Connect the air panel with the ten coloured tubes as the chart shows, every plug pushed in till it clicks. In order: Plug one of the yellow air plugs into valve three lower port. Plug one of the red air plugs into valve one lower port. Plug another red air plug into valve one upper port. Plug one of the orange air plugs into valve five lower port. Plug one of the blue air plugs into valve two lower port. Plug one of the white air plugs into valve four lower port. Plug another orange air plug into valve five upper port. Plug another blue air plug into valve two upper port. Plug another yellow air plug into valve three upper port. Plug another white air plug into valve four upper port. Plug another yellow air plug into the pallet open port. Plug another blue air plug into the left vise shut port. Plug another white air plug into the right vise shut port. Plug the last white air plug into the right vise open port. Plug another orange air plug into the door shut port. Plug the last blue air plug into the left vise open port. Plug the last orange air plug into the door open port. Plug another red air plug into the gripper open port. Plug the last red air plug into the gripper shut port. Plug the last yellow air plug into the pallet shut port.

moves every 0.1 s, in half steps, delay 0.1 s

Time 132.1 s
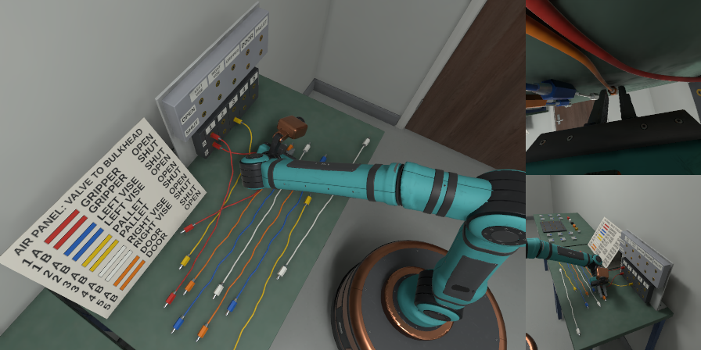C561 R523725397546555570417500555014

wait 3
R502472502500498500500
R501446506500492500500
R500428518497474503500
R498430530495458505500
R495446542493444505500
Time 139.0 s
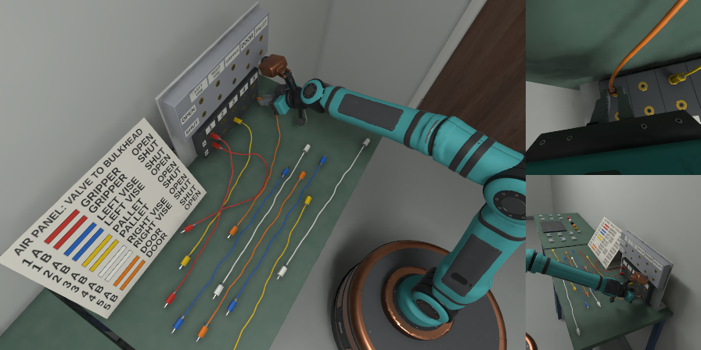C561 R500715442430556544446499416014

R491498504
R489498506
R489496504502500500500
R491496502
hold
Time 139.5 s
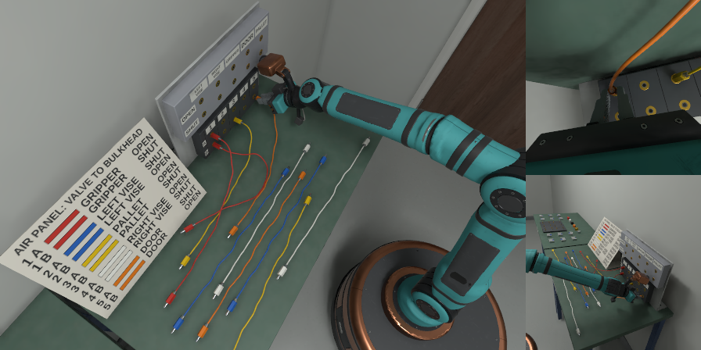C561 R499715443430556545446500416014

hold
hold
R491496502
R486496507
R482496508
R482496508
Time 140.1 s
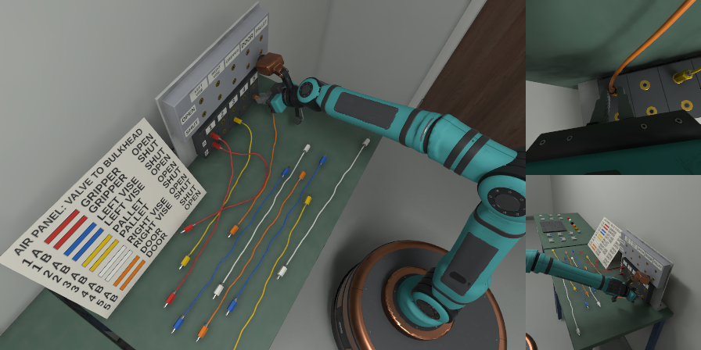C561 R498715444430556545446500416014

R479498510
R479498510
hold
R484496507
R491496504
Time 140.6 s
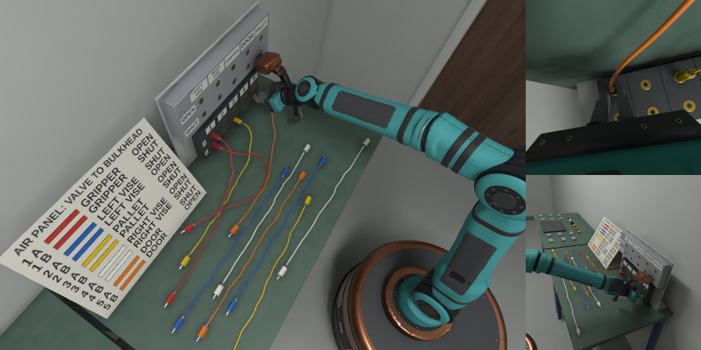C561 R497715444430557544446500416014

R496496499
hold
R496496499
hold
hold
R500496498500500500500
